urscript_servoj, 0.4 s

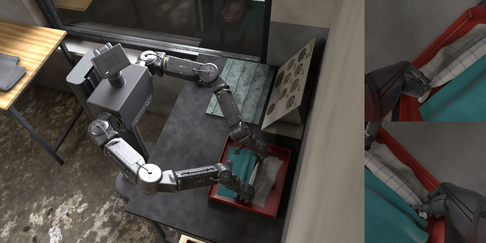R joints 89 26 -108 68 62 -44 55, 696 -142 24, 5 0 -100, 100 7 5, 0, tips 14 36 105, 18 45 106, 3 39 106, -11 38 102, -23 40 92. L joints 90 10 -111 60 61 -52 72, 694 44 25, 5 0 -100, -100 -7 -5, 0, tips 14 -35 104, 19 -43 106, 3 -38 105, -11 -38 102, -23 -40 92. Torso joints 637. Base. Camera 851 -691 1422, -34 47 -81, 90 42 -14
servoj([1.5456, 0.4567, -1.8770, 1.1792, 1.0823, -0.7680, 0.9670]) # right
rq_move(255) # right
set_thumb([0.014, 0.036, 0.105]) # right
set_index([0.018, 0.045, 0.106]) # right
set_middle([0.003, 0.039, 0.106]) # right
set_ring([-0.011, 0.038, 0.102]) # right
set_little([-0.023, 0.040, 0.092]) # right
servoj([1.5662, 0.1771, -1.9390, 1.0437, 1.0577, -0.9042, 1.2548]) # left
rq_move(255) # left
set_thumb([0.014, -0.035, 0.104]) # left
set_index([0.019, -0.043, 0.106]) # left
set_middle([0.003, -0.038, 0.105]) # left
set_ring([-0.011, -0.038, 0.102]) # left
set_little([-0.023, -0.040, 0.092]) # left
set_torso([0.637])
set_base([0.000, 0.000, 0.0000])

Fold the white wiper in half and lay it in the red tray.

servoj([1.5620, 0.4588, -1.8678, 1.1813, 1.1013, -0.7839, 0.9490]) # right
set_thumb([0.020, 0.079, 0.076]) # right
set_index([0.015, 0.019, 0.092]) # right
set_middle([0.005, 0.026, 0.098]) # right
set_ring([-0.011, 0.039, 0.102]) # right
servoj([1.5830, 0.1832, -1.9285, 1.0516, 1.0715, -0.9177, 1.2395]) # left
set_thumb([0.019, -0.072, 0.077]) # left
set_index([0.014, -0.017, 0.091]) # left
set_middle([0.005, -0.027, 0.098]) # left
set_ring([-0.011, -0.039, 0.102]) # left
set_base([0.000, 0.000, -0.0001])
